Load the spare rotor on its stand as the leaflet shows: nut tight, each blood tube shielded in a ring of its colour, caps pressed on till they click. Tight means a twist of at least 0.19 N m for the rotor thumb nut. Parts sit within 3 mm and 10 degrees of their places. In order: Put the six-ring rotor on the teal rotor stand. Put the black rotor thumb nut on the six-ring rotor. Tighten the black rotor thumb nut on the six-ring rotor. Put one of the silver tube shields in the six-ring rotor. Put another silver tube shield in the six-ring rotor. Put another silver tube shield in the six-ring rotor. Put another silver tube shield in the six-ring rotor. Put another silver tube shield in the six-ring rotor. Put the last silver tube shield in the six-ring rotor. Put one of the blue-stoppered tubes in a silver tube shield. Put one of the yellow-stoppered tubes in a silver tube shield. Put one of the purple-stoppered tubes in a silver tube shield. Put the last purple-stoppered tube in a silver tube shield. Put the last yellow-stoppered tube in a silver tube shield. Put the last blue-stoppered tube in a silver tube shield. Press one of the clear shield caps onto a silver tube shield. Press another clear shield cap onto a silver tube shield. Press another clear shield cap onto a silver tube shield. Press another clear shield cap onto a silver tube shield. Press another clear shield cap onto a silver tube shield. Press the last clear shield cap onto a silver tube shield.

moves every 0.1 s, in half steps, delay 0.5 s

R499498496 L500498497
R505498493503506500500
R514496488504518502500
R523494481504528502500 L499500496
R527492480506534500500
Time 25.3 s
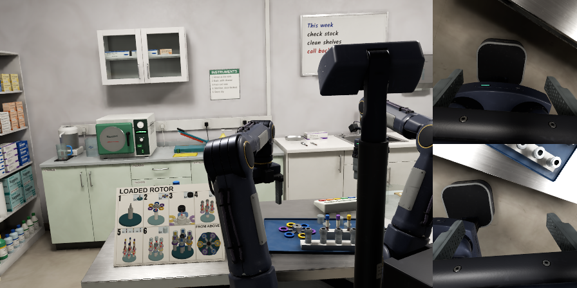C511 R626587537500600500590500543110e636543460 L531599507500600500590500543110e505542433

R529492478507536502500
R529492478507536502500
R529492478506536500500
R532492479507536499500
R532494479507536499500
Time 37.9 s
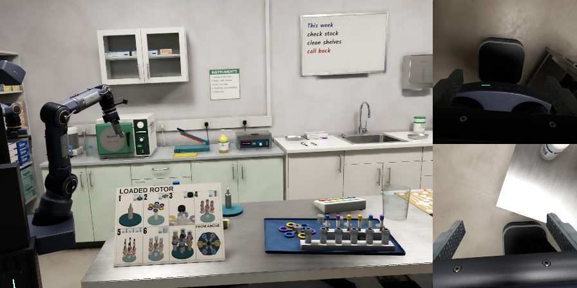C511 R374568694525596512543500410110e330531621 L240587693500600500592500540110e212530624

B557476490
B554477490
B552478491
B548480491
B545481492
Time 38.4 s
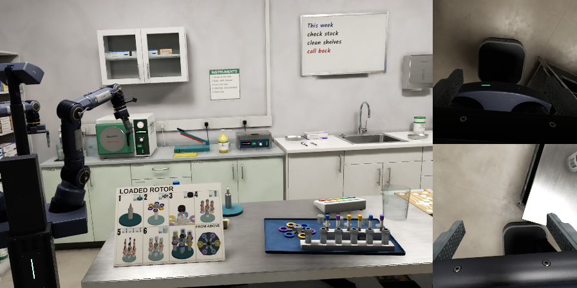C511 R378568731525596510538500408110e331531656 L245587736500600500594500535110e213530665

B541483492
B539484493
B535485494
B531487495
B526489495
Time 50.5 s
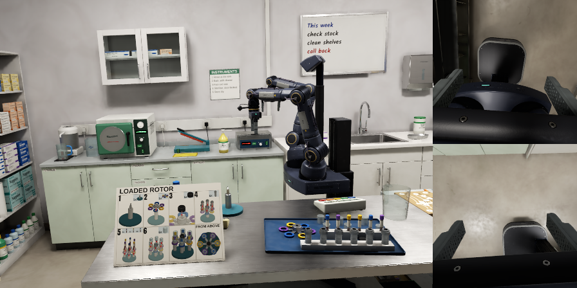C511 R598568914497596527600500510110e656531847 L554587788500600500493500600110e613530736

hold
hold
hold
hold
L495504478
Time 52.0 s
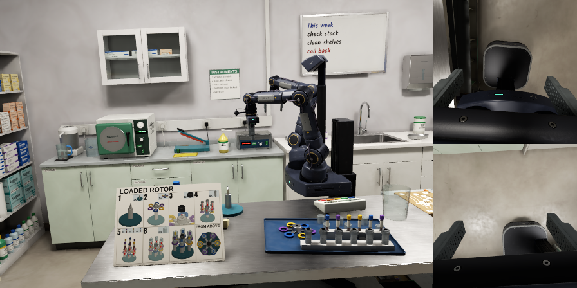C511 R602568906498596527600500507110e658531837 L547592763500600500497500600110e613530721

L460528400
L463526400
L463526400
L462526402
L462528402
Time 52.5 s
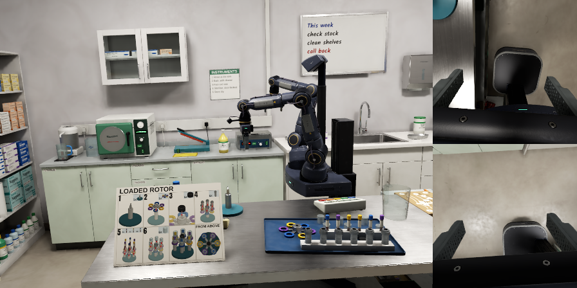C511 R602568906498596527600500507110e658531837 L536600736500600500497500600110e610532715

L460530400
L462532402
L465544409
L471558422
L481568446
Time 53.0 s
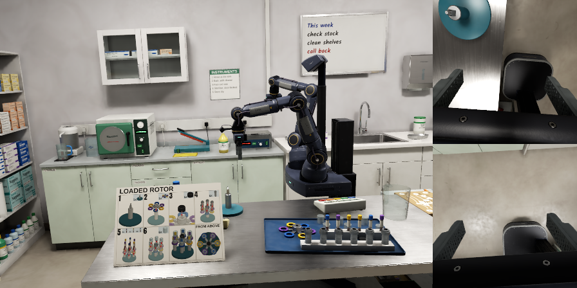C511 R602568906498596527600500507110e658531837 L524608709501600500497500600110e601537711

L490570469
L498552488
L500536497
L501516502
L501504502
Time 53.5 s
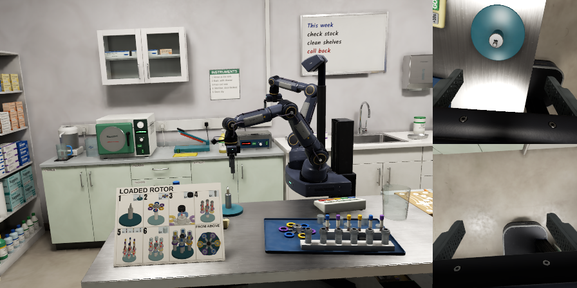C511 R602568905498596527600500507110e658531837 L514619684501600500497500600110e588547705

hold
hold
hold
hold
L504496502
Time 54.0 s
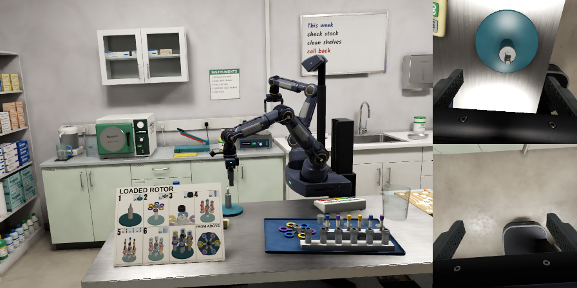C511 R602568905498596528600500507110e658531837 L512632680500600500497500600110e584551702

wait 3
L504480499
L508462494
L520454480501498502500
L539458465500496500460
L557484447500496500460
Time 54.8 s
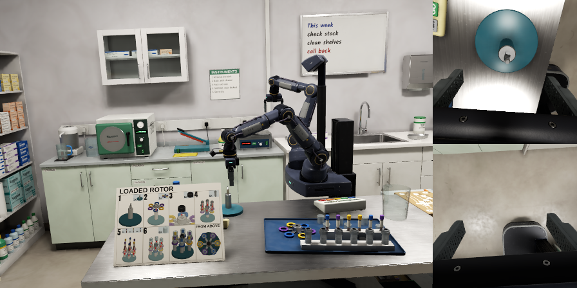C511 R602568905498596528600500507110e658531837 L512632680500600500497500600110e584551702

L568506432500496500460
L574520427500494500460
L576522426500494500467
L577520427500494500500
L578520424500494500500
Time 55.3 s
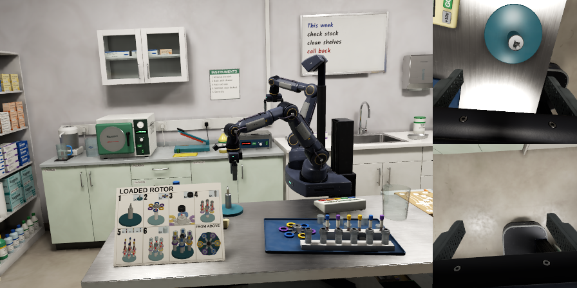C511 R602568906498596528600500507110e658531837 L518623675500600500495500600110e589548701

L574520427500494500500
L576522428500494500500
L576522428500494500500
L577520427500494500500
L574520427499494498500
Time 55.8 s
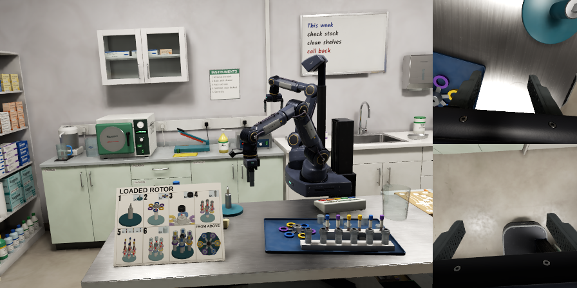C511 R602568905498596528600500507110e658531837 L537629655500600500490500599060e599544695

L574520427499494498500
L574522427500494500500
L574524427498494501500
L568538435498494501500
L562552443500494500500
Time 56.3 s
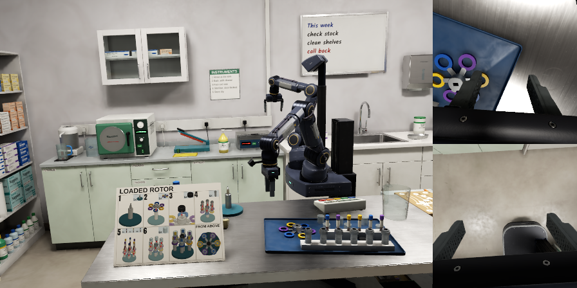C511 R602568905498596528600500507110e658531837 L558635634500600501484499599060e605545688

L542562462
L523562478
L509550492
L504532499
L501516504
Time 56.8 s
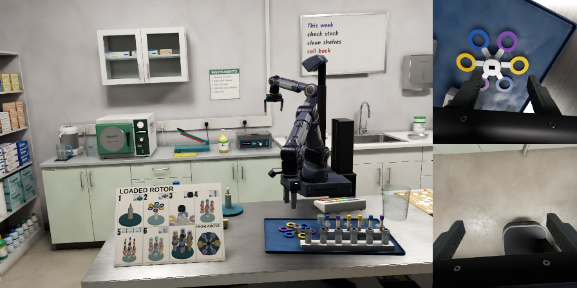C511 R602568905498596528600500507110e658531837 L575642617500600500479499598060e608551680

hold
L501498502
hold
L501498502
L503510503
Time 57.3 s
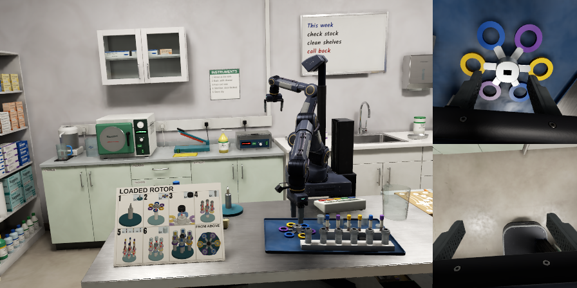C511 R602568905498596528600500507110e658531837 L581657611500600501478499597060e606558673

L502524506498498501500
L502536506
L504536505
L503532503
L501522502
hold
L501502502
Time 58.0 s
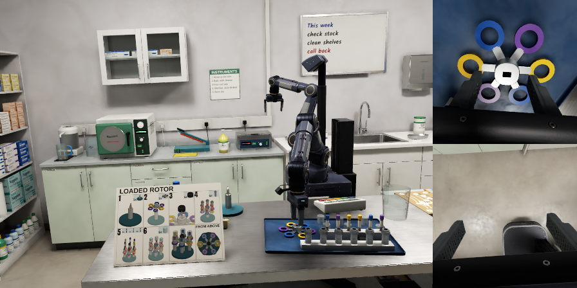C511 R602568905498596528600500507110e658531837 L581660611500600500477500597060e606559672

L501498502500500500460
L501498502500500500460
L501498502499500498460
L501498502499500498460
L501498502500500500462
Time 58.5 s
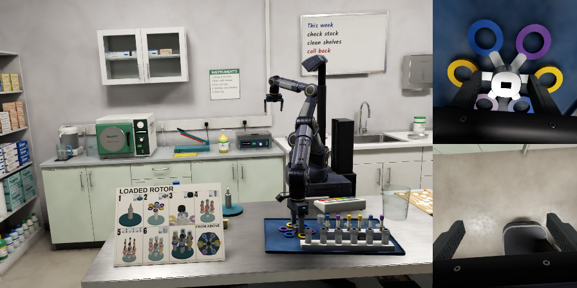C511 R602568905498596528600500507110e658531837 L581667611499600500477500597060e605562670

hold
hold
hold
L500478503
L500456503
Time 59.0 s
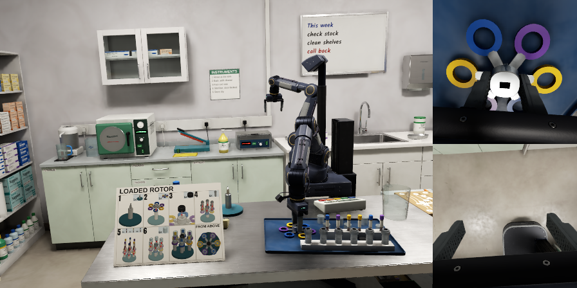C511 R602568905498596528600500507110e658531837 L581667611500600500477500597037e604562670

L494430508500496500500
L484412516500492500500
L469408531500484500500
L455420546500478500500
L441440557500472500500
L432456565500468500500
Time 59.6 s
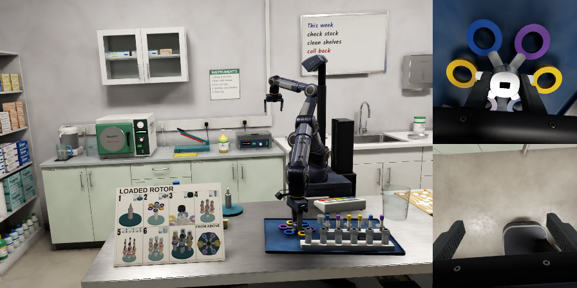C511 R602568905498596528600500507110e658531837 L581663612500600500477500597037e605560672

L429470570500464500500
L427474572500464500500
L427476572501464502500
L427474572501464502500e471492537
L427476572500464500500e468494537
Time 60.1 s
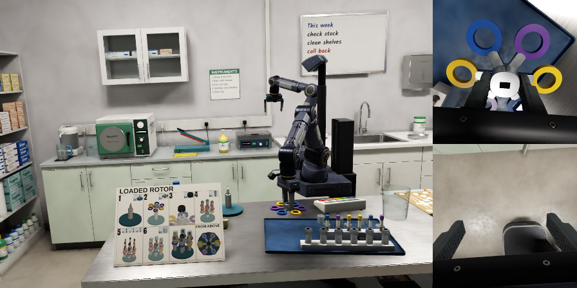C511 R602568905498596528600500507110e658531837 L571643621500600500461500592037e606549682

L424474572500464500500
L427476569500464500500
L429476570501464502500
L427474572501464502500
L427476572500464500500
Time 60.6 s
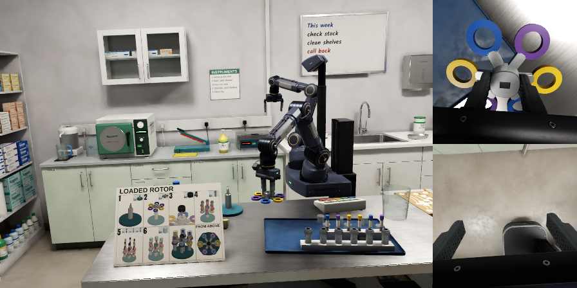C511 R602568905498596528600500507110e658531837 L552636640500600500433500574037e601545692

L426476570500464500500
L427476569500464500500
L436480564501468502500
L442488559501472502500
L455508546500478500500
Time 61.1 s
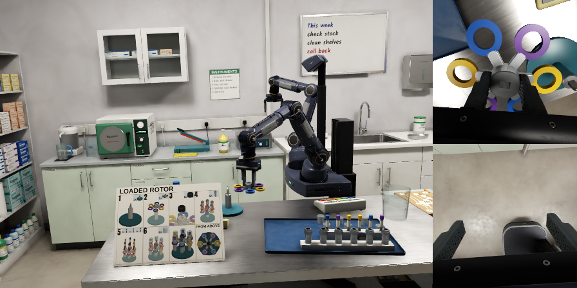C511 R602568905498596528600500507110e658531837 L534630657500600500414500551037e592545701

L472528529500484500500
L486534514
L497528505
L501514502
hold
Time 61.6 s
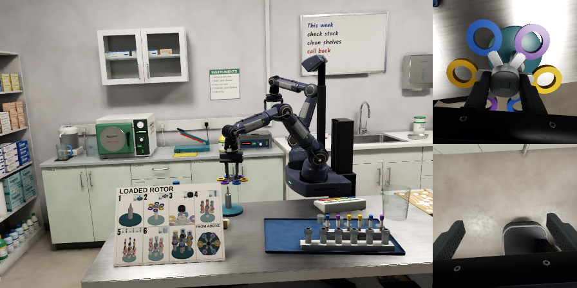C511 R602568905498596528600500507110e658531837 L513625677500600500402500518037e582550710

hold
L502498499
L502502499
L503506500
L503508500
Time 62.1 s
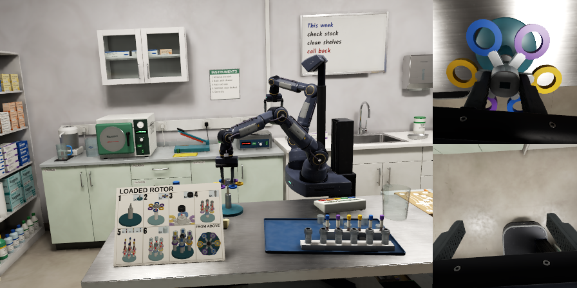C511 R602568905498596528600500507110e658531837 L508632681500600500401500511037e577553711

L503508500
L503510500
L503510500
L503510500
L501508502
L501508502
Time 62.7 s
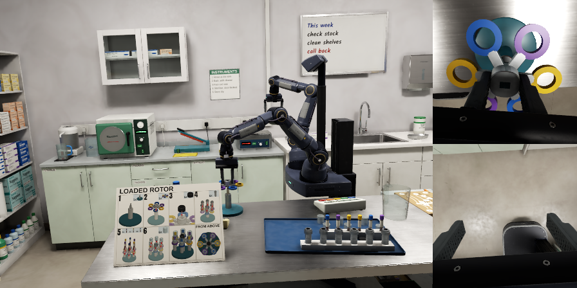C511 R602568905498596528600500507110e658531837 L508634681500600500401500511037e577553711

L502508499
L502508499
L503508500
L503508500
L503508500
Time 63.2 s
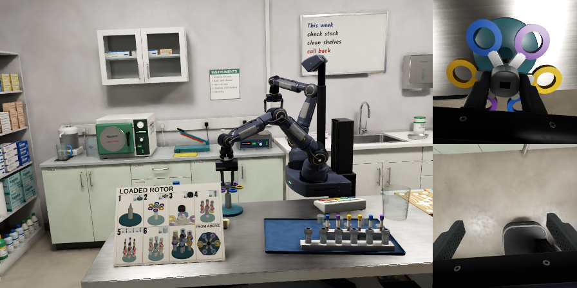C511 R602568905498596528600500507110e658531837 L508637681500600500401500511037e576554711

L503510500
L503510500
L503508500
L503508500
L503510500
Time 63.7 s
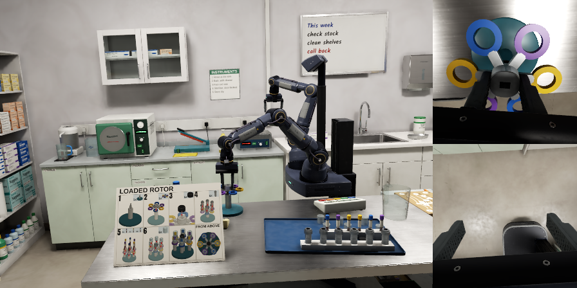C511 R602568905498596528600500507110e658531837 L508640681500600500401500511037e576555711

L503510500
L503508500
L503506500
L503498500
hold
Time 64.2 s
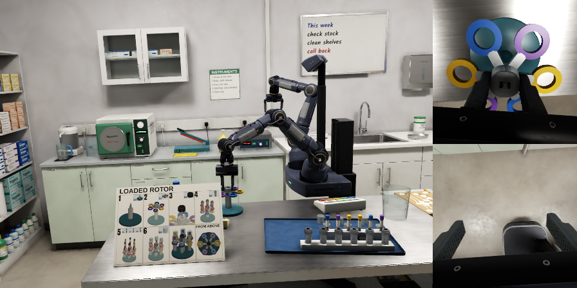C511 R602568905498596528600500507110e658531837 L508643681500600500401500511037e575556711

hold
hold
hold
hold
L501498502500502500500
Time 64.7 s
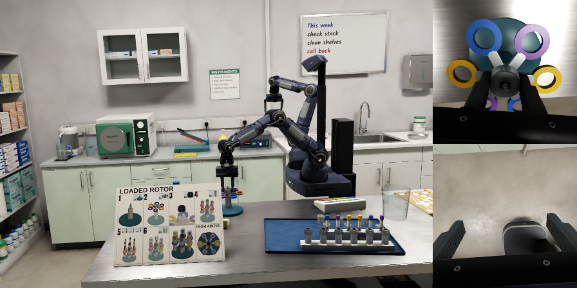C511 R602568906498596528600500507110e658531837 L508644681500600500401500511037e574556711

L501496502500504500500
L501496502500508500500
L503496500500510500500
L503496500500510500500
L503498500500508500500
L503498500500508500500
L501498502500510500500
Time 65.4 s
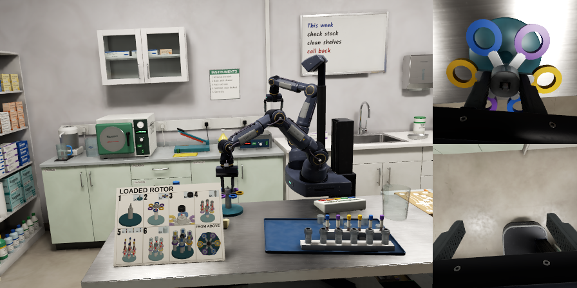C511 R602568905498596528600500507110e658531837 L508644681500600500401500513037e574556711

L501498502500510500500
L503498500500500500500
hold
hold
hold
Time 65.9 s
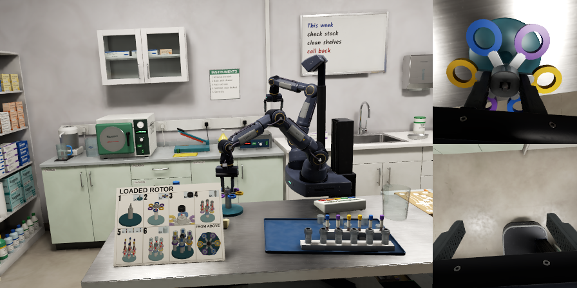C511 R602568905498596528600500507110e658531837 L508644681500600500402500522037e575556710

hold
L503498500500496500500
L503498500500490500500
L503496500500488500500
L503496500500488500500
hold
L500498500500496500519
